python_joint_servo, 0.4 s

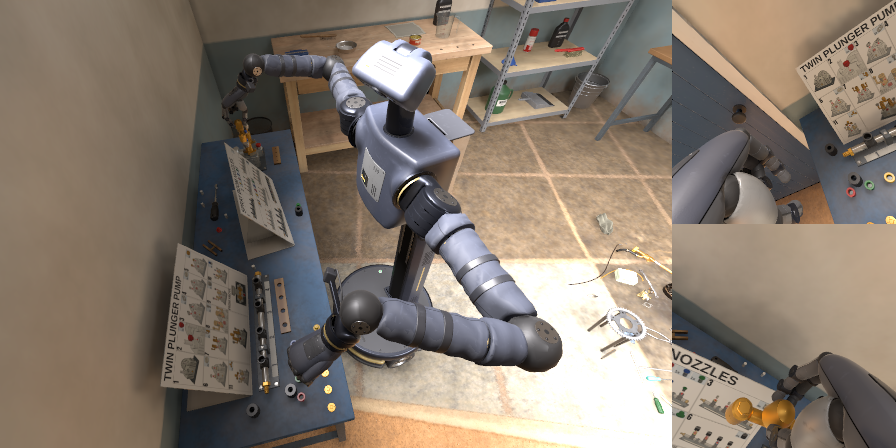R joints 87 102 -71 110 85 -70 21, 426 -526 1171, 0 2 -100, 98 -19 0, 21, tips 15 29 124, 24 65 125, 5 66 125, -10 43 56, -22 42 51. L joints 118 92 -103 122 78 -71 32, 451 400 1152, 0 0 -100, -100 0 0, 11, tips 15 -28 125, 15 -65 126, 6 -43 74, -10 -40 66, -21 -39 60. Torso joints 774. Base. Camera 453 619 1860, -21 -60 -77, -93 37 -4
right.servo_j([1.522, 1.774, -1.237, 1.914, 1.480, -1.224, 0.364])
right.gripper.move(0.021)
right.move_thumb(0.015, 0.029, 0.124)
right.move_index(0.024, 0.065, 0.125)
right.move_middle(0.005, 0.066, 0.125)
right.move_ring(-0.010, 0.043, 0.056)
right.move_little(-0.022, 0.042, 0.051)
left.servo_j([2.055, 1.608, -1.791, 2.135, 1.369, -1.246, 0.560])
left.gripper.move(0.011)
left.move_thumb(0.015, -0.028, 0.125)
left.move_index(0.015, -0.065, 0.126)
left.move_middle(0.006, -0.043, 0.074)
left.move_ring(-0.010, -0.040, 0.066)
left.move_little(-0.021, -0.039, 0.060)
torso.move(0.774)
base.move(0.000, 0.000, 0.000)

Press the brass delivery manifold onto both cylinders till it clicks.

right.servo_j([1.476, 1.790, -1.263, 1.556, 1.606, -1.139, 0.010])
right.gripper.move(0.006)
right.move_thumb(0.018, 0.055, 0.114)
right.move_index(0.022, 0.051, 0.121)
right.move_middle(0.005, 0.052, 0.120)
right.move_ring(-0.010, 0.042, 0.056)
right.move_little(-0.021, 0.042, 0.050)
left.move_middle(0.006, -0.044, 0.074)
